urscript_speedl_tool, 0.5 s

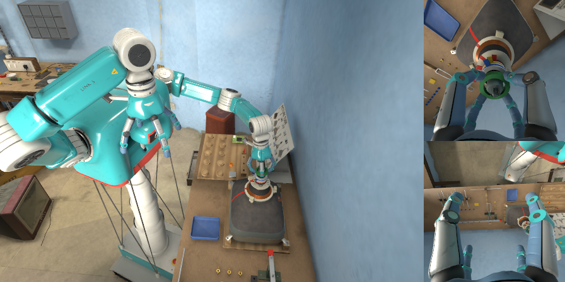R -150 388 492, 0 100 0, 80 -1 60, 126, tips 0 -73 123, 72 0 123, 0 72 123, -72 0 123. L 196 764 742, 12 99 -11, 12 10 99, 44, tips 0 29 122, 29 0 122, 0 -28 122, -29 0 122. Base. Camera 1806, -1 63 77, 100 1 0

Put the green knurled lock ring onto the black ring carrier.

speedl(in_tool([0.000, 0.000, 0.000, 0.00, 0.00, 0.00]), a=5) # right
rq_move(0) # right
set_thumb([0.000, 0.000, 0.000]) # right
set_index([0.000, 0.000, 0.000]) # right
set_middle([0.000, 0.000, 0.000]) # right
set_ring([0.000, 0.000, 0.000]) # right
speedl(in_tool([0.005, 0.005, 0.009, 0.00, 0.00, 0.00]), a=5) # left
rq_move(196) # left
set_thumb([0.000, 0.000, 0.000]) # left
set_index([0.000, 0.000, 0.000]) # left
set_middle([0.000, 0.000, 0.000]) # left
set_ring([0.000, 0.000, 0.000]) # left
set_base([0.000, 0.000, 0.000])
